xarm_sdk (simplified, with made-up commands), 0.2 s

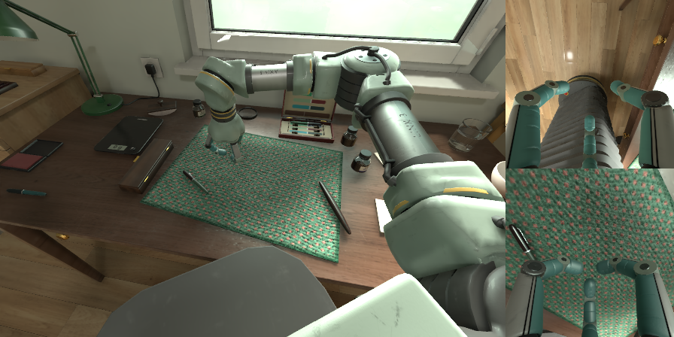R 557 -152 824, 12 -8 -99, -42 -91 2, 23, tips 0 -19 132, 17 10 133, -17 10 133. L 326 405 901, 0 0 -100, 100 0 0, 71, tips 0 44 147, 37 -22 147, -37 -22 147. Base. Head -23 46. Camera 99 -30 1251, 64 -27 -72, -39 -92 0
right.set_servo_cartesian([557.4, -152.0, 824.5, 178.8, -8.3, -24.4])
right.set_gripper_position(136)
right.move_thumb(0.0, -19.2, 132.3)
right.move_index(16.6, 9.7, 133.0)
right.move_middle(-17.0, 10.0, 132.8)
left.set_servo_cartesian([325.6, 405.1, 900.7, -179.9, -0.1, 89.8])
left.set_gripper_position(423)
left.move_thumb(0.0, 44.0, 147.1)
left.move_index(37.3, -21.6, 146.7)
left.move_middle(-37.3, -21.6, 146.7)
base.move(0.0, 0.0, 0.0)
head.move(-22.8, 45.9)

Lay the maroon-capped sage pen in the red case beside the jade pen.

right.set_servo_cartesian([551.3, -80.5, 817.1, 178.1, -3.6, 0.6])
right.set_gripper_position(137)
right.move_index(16.5, 9.7, 133.0)
right.move_middle(-16.8, 9.3, 132.6)
left.set_gripper_position(428)
left.move_thumb(0.0, 43.9, 146.5)
left.move_index(38.1, -22.2, 146.8)
left.move_middle(-38.1, -22.2, 146.8)
base.move(0.1, 0.1, 0.0)
